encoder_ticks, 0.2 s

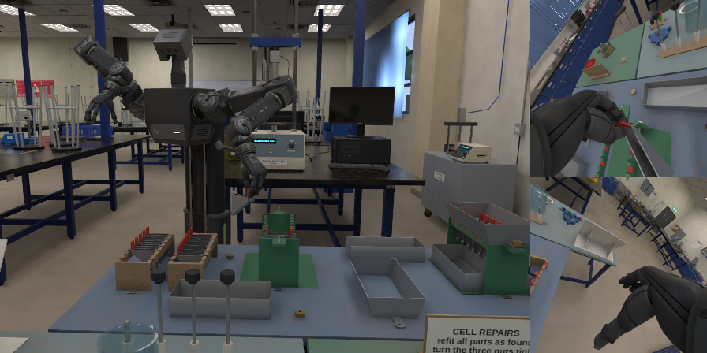R joints 143 23 -115 127 -89 66 -80, 410 -25 496, 0 0 -100, 100 0 0, 81, tips 13 -10 103, 18 89 104, 3 90 105, -11 90 102, -24 88 86. L joints 34 106 -58 110 63 -63 97, 348 577 297, -3 -14 -99, -26 -96 14, 1, tips 12 -33 104, 20 -47 105, 5 -47 105, -9 -35 47, -18 -35 43. Torso joints 912. Base. Camera 1379 1298 562, -83 -53 -17, -54 84 1
3676,2314,735,3492,1036,2801,1139,81,13,-10,103,18,89,104,3,90,105,-11,90,102,-24,88,86,2431,3257,1388,3299,2763,1333,3151,1,12,-33,104,20,-47,105,5,-47,105,-9,-35,47,-18,-35,43,912,0,0,2048

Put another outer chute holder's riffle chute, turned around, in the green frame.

3676,2313,735,3492,1035,2801,1139,81,13,-10,103,18,89,104,3,90,105,-11,90,102,-24,88,86,2447,3296,1323,3219,2840,1274,3312,0,14,-50,98,18,-38,102,5,-41,102,-9,-35,47,-18,-35,43,912,0,0,2048
